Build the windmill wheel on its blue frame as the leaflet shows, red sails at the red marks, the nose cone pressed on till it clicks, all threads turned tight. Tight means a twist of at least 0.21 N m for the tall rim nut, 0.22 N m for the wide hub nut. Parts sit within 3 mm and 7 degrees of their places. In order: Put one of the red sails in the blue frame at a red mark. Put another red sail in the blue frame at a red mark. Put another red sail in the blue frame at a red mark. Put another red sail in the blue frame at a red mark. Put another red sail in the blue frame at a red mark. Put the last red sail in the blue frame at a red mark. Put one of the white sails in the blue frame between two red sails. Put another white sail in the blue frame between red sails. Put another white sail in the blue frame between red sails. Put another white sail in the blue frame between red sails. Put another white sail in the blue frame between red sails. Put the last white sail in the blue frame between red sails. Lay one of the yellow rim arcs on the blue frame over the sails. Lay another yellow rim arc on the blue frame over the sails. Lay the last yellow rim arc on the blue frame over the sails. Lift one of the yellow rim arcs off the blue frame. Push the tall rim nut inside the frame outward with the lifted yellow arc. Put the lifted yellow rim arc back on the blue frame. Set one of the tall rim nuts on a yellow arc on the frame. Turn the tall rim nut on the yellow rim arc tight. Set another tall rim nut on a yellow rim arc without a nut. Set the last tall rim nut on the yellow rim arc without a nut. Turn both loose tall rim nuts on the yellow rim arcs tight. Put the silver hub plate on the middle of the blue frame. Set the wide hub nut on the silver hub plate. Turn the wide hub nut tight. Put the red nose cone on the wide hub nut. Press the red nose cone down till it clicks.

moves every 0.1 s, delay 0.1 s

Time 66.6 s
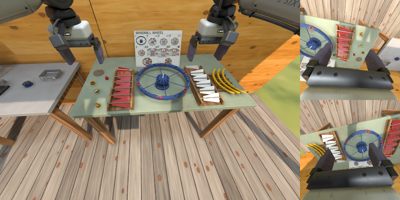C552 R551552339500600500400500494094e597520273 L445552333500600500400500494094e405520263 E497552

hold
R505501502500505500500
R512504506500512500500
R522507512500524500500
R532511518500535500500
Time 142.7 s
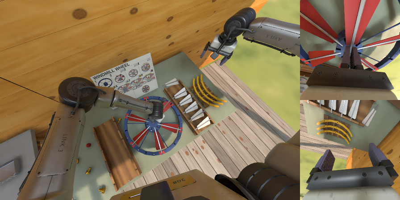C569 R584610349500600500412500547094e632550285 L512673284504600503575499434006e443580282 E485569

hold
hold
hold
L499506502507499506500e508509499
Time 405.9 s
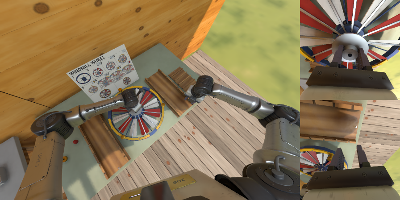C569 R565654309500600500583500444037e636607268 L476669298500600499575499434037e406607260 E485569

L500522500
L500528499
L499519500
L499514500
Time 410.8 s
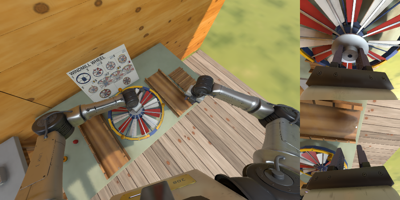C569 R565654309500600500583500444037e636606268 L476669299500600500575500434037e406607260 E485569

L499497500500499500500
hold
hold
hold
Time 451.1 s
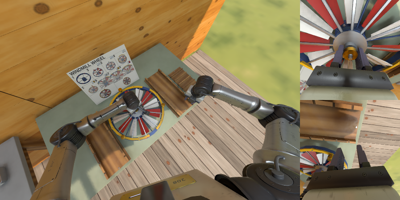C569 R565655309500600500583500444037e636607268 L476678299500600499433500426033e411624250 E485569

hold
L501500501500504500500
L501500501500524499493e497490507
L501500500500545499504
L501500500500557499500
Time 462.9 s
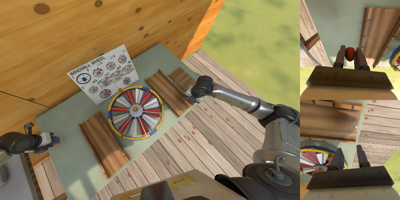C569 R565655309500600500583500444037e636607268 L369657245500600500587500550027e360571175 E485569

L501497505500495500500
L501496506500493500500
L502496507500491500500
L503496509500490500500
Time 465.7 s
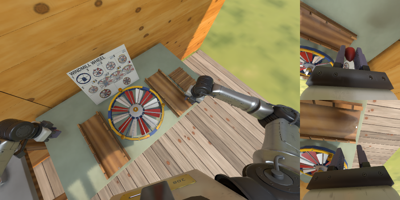C569 R565655309500600500583500444037e636607268 L372648256500600501410500543027e367601173 E485569

L490499487499481500500e504505488
L491499488500483500500e505505488
L493499489500485500500e504503489
L494499491500488500500e503502491
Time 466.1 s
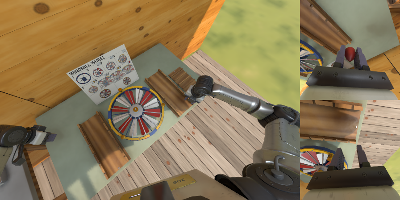C569 R565655309500600500583500444037e636607268 L369648251500600500402500520027e369602170 E485569

L495499493500491500500e503503493
L496499495500493500500
L498500497
L499500498500498500500
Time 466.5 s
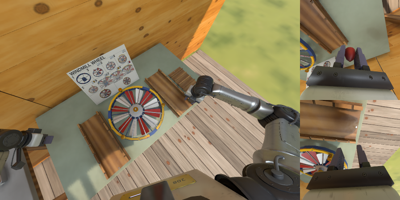C569 R565655309500600500583500444037e636607268 L366647248500600500400500505027e370604166 E485569

hold
hold
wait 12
R499499500500497500500
R497499500500493500500e500495505
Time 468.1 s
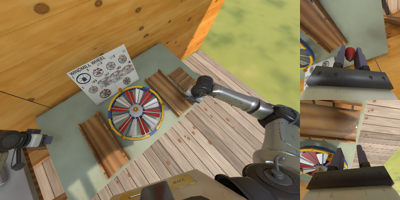C569 R565655309500600500583500444037e636607268 L366647248500600500400500504027e370604166 E485569

R494498501501489501500
R493497501501484501500e498491509
R492497501501479501500e498488511
R492496501501475500500e498485513
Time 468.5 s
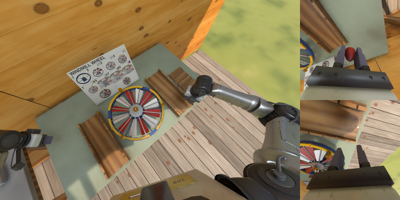C569 R562654309499600501592502461037e635603272 L366647248500600500400500504027e370603166 E485569

R491496501501472500500e498485513
R491495500501469500500e497483514
R493496500501467500500e498481513
R496495500500465500500e499478513
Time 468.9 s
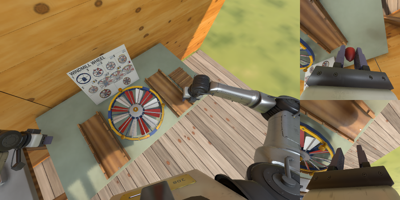C569 R559652309498600502600502501037e634597277 L366647248500600500400500504027e370604166 E485569

R498495500500464499500e500476512
R500495500501465499500e500476510
R501495500500465499500e500476509
R504496500500466499500e501476507
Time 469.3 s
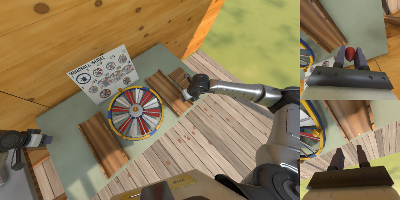C569 R558651309499600502587500549037e634587281 L366647248500600500400500504027e370604166 E485569

R506496500500468499500e502477505
R507496499500470499500e503478503
R508496499499473499500e503479502
R508496499499476499500e503480501
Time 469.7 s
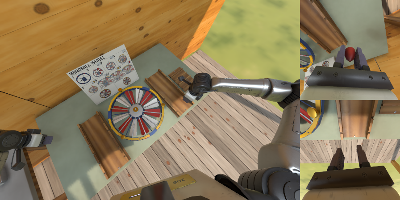C569 R560649309500600501557499582037e635578283 L366647248500600500400500504027e370604166 E485569

R508497499500479500500e502482500
R507497499500482500500e502486499
R506498499499486500500e502489499
R504498500499490500500e500493500
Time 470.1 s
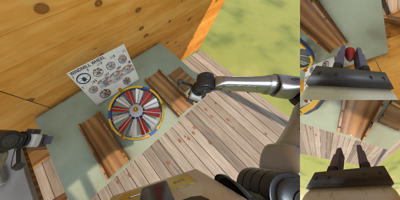C569 R564648309500600500532500595037e636572283 L366647248500600500400500504027e370604166 E485569

R503499500500494500500
R502500500500497500500
R501500500
hold
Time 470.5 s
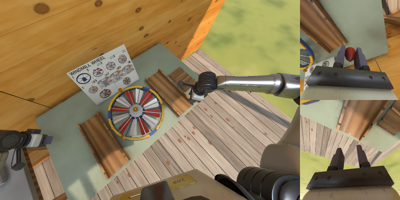C569 R565647309500600500524500597037e636571282 L366647248500600500400500504027e370604166 E485569

hold
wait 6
L502497501
L507494503
L519493509500502500500
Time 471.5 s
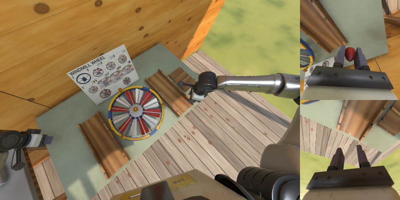C569 R565647309500600500524500597037e636571282 L367647248500600500400500504027e370604166 E485569

L534493516500503500500
L548496523500505500500
L558499527500505500500e502518537
L562500529500506500500e502515543
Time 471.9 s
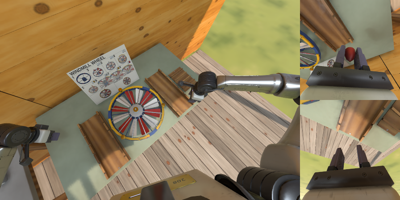C569 R565647309500600500524500597037e636571282 L379644254500600500400500508027e370606173 E485569

L562500528500506499500e503512548
L561500528500506499500e505511551
L562501528500505499500e507509555
L563500529500505499500e509503559
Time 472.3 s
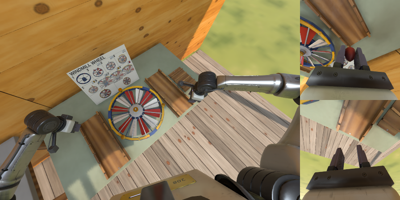C569 R565647309500600500524500597037e636571282 L407644267499600500401500517027e372613198 E485569

L563501529500506499500e512499562
L562500529500506499500e518499563
L562501528500506499500e524499562
L561503527500505499500e528498559
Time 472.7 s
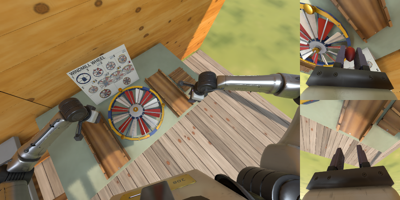C569 R565647309500600500524500597037e636571282 L429644277500600500403500524027e376612217 E485569

L558508526500505500500e533504553
L551516524500505500500e536512541
L545525520500504499500
L540532518500503499500
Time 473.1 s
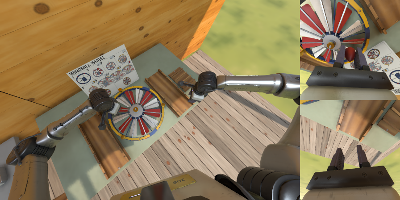C569 R565647309500600500524500597037e636571282 L455649289499600499405500532027e392616241 E485569

L537536516500503500500
L535535516501503500500
L533533515501503500500
L525526511500502499500
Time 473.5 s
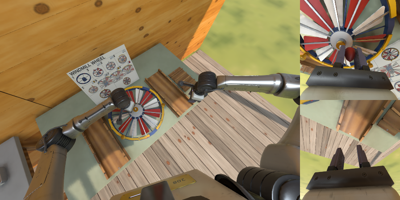C569 R565647309500600500524500597037e636571282 L468661295499600499407500536027e403622247 E485569

L516518507500502499500
L507509503
hold
hold
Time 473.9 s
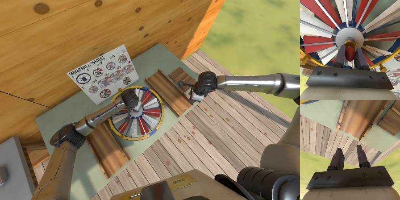C569 R565647309500600500524500597037e636571282 L476669298500600499408500538027e411625249 E485569

hold
L500502500
L500505500
L500509500501500500500
L500511500
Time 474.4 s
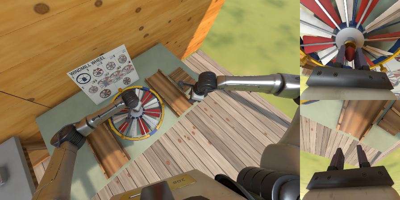C569 R565647309500600500524500597037e636571282 L476670298500600500408500538027e411625249 E485569

L500512500
L500516500
L500511500
hold
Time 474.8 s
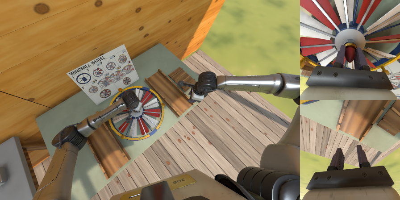C569 R565647309500600500524500597037e636571282 L476673299500600501408500538027e411627248 E485569

hold
hold
L499505500
L499502500
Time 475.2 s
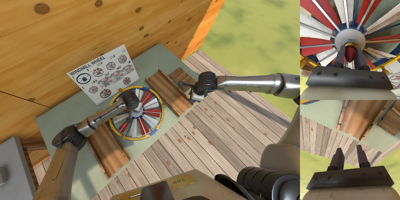C569 R565648309500600500524500597037e636571282 L477673298500600501408500538027e412627248 E485569

L499499500
L499497500
L500498500
hold
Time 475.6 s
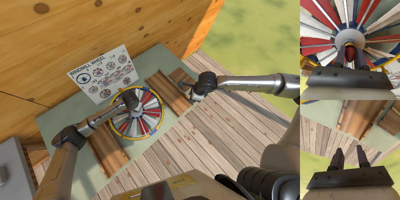C569 R565647309500600500524500597037e636571282 L476672298500600500408500538027e411626248 E485569

hold
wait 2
L500501500
L500502500
L500502500
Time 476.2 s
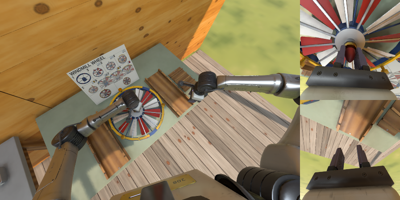C569 R565647309500600500524500597037e636571282 L476672298500600500408500538027e411626248 E485569

hold
L500501500
hold
hold
L500501500500500500510
L500501500500500500509
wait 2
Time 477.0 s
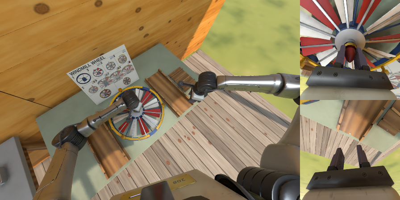C569 R565647309500600500524500597037e636571282 L476673298500600501408500538029e411627248 E485569

hold
hold
L500498500
L500496500
L500492500
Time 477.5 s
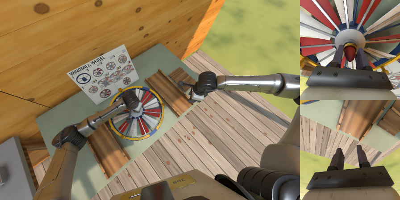C569 R565647309500600500524500597037e636571282 L476673298500600500408500538036e411627248 E485569

L500488500
L500484500
L500483500
L500485500
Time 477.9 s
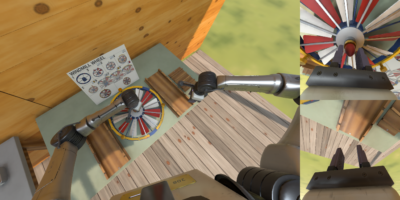C569 R565647309500600500524500597037e636571282 L476668298500600501408500538036e411625249 E485569

L500489500
L500494500
hold
hold
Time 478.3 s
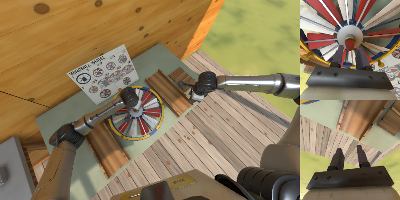C569 R565647309500600500524500597037e636571282 L476663298500600501408500538036e410624250 E485569

hold
L500500500500500500464
hold
hold
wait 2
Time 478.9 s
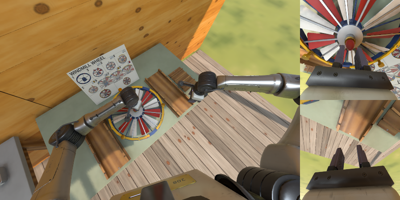C569 R565647309500600500524500597037e636571282 L476663298500600501408500538021e410624250 E485569

hold
hold
hold
L500502500
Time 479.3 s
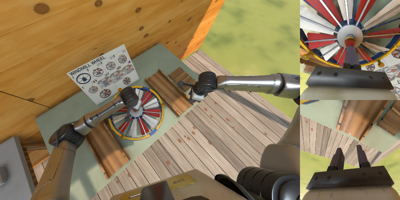C569 R565647309500600500524500597037e636571282 L476663298500600501408500538000e410624250 E485569

L500504500
L500507500
L500508500
L500509500
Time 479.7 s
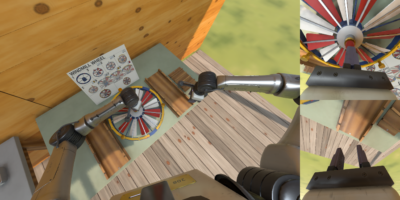C569 R565647309500600500524500597037e636571282 L476665299500600501408500538000e410624250 E485569

L500511500
L500513499
hold
L500510498
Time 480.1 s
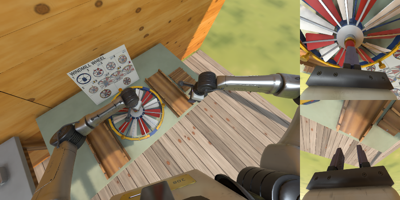C569 R565648309500600500524500597037e636571282 L477666299500600501408500538000e411625250 E485569

L500505498
L500500498e498497502
L500494499
L500492500
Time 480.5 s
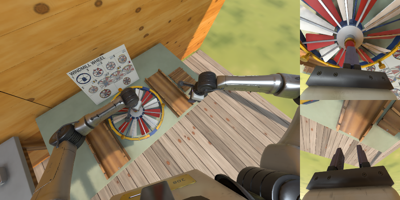C569 R565647309500600500524500597037e636571282 L476665298500600500407500538000e410624250 E485569

L500494500
hold
hold
hold
L499500500500500500538
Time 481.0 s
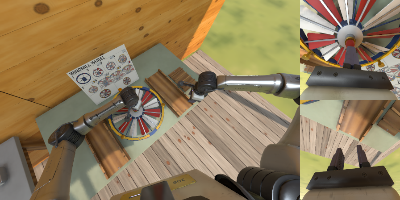C569 R565647309500600500524500597037e636571282 L476663298500600501408500538000e410623251 E485569

hold
L500500500
hold
hold
hold
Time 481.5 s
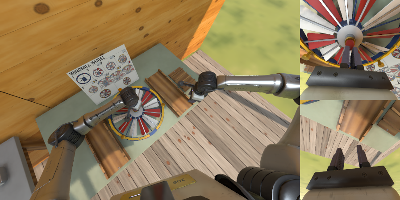C569 R565647309500600500524500597037e636571282 L476663298500600500408500538017e410623251 E485569

hold
hold
hold
hold
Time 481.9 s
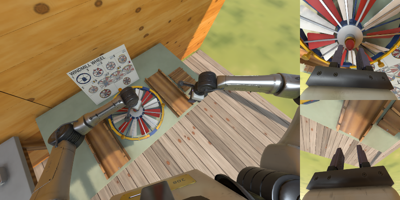C569 R565647309500600500524500597037e636571282 L476663298500600500408500538038e410623251 E485569

L500501500
L500504500
L500508500
L500513500
L500516500
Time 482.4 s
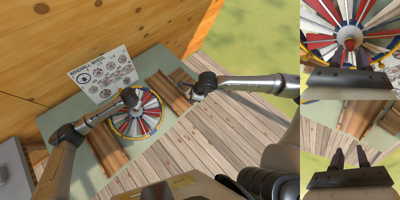C569 R565647309500600500524500597037e636571282 L476666299500600501407500538038e410624250 E485569

L500517500
L500515500
L500510500
L500506500
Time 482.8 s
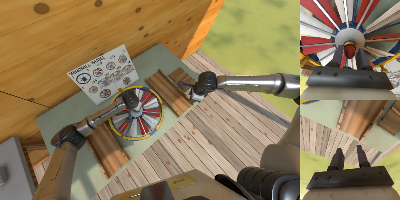C569 R565647309500600500524500597037e636571282 L476672298500600500408500538038e411626249 E485569

hold
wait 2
L500500500500500500462
hold
hold
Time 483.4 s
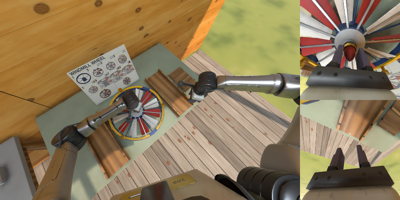C569 R565647309500600500524500597037e636571282 L476673299500600500408500538038e411626248 E485569

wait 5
L500498500
L500497500
L500496500
hold
hold
L500496500500500500513
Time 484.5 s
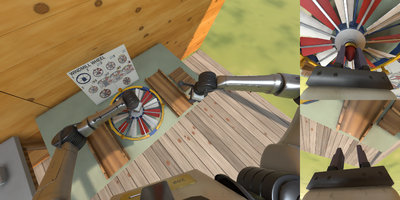C569 R565647309500600500524500597037e636571282 L476673298500600501408500538027e411626248 E485569

hold
hold
hold
hold
hold
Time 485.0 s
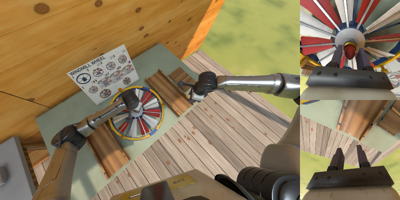C569 R565647309500600500524500597037e636571282 L476672298500600501408500538040e411626249 E485569

L500498500
L500493500
L496482500500499500500
L491470500500498500500
L478465499500496500500
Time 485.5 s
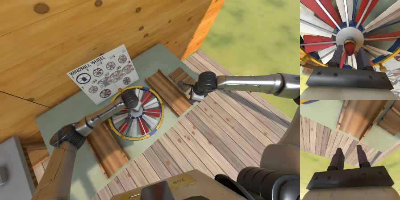C569 R565647309500600500524500597037e636571282 L475665298500600501407500537040e409624249 E485569

L463467499499494500500
L450476497499491500500
L441486497500489500500
L437496497500489500500
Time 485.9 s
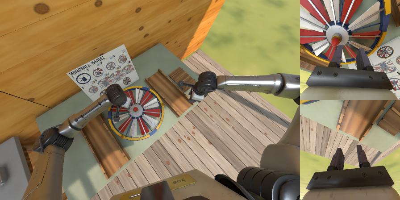C569 R565647309500600500524500597037e636571282 L460655298500600500404500528040e400619246 E485569

L434500497500489500500e462484469
L434500497500488500500
L433499497500488501500
L435500497500488501500
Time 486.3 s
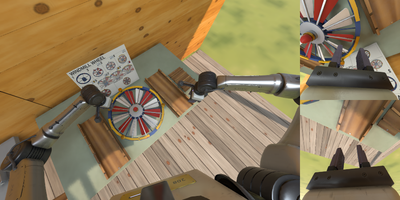C569 R565647309500600500524500597037e636571282 L429654296500600500400500510040e381612230 E485569

L435501497500488500500
L436500497500489500500
L438500497500489500500
L449500498500491500500
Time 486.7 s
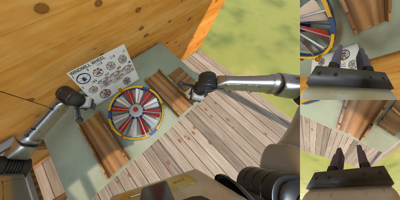C569 R565647309500600500524500597037e636571282 L406654295500600500400500495040e375607221 E485569

L463500498500493500500
L480500499
L492500500500498501500
R500500500
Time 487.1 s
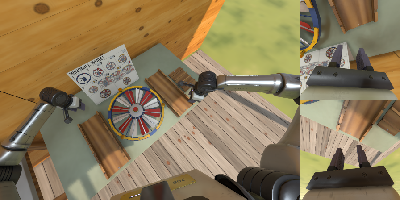C569 R565647309500600500524500597037e636571282 L393654294500600500401500487040e371604215 E485569

hold
hold
hold
L500500500
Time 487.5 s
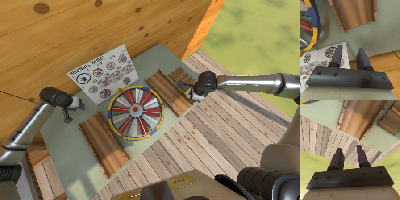C569 R565647309500600500524500597037e636571282 L393654294500600500401500486040e371604215 E485569

hold
hold
hold
hold
